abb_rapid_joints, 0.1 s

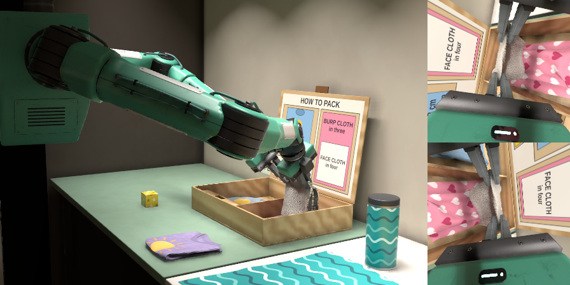R joints 65 36 -80 85 -124 44 -50, 753 -134 141, 55 36 -75, 77 13 62, 8. L joints 86 12 -114 79 43 -42 10, 742 -44 138, 63 -26 -73, -77 -12 -62, 8. Torso joints 730. Base. Camera -74 -1432 493, 38 91 -15, 92 -39 0
T_ROB_R: MoveAbsJ [65.3,36.0,-80.4,84.7,-123.6,43.6,-50.3], vmax, fine, tool0;
T_ROB_R: g_MoveTo 8.5;
T_ROB_L: MoveAbsJ [85.9,11.9,-114.5,79.5,42.9,-41.8,10.0], vmax, fine, tool0;
T_ROB_L: g_MoveTo 7.9;
Set_torso [729.7];
Set_base [0.0,0.0,0.0];

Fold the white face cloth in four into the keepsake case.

T_ROB_R: MoveAbsJ [63.4,36.3,-80.5,85.3,-126.7,41.9,-48.7], vmax, fine, tool0;
T_ROB_R: g_MoveTo 4.3;
T_ROB_L: MoveAbsJ [83.9,11.8,-114.4,79.7,38.7,-42.4,12.3], vmax, fine, tool0;
T_ROB_L: g_MoveTo 4.4;
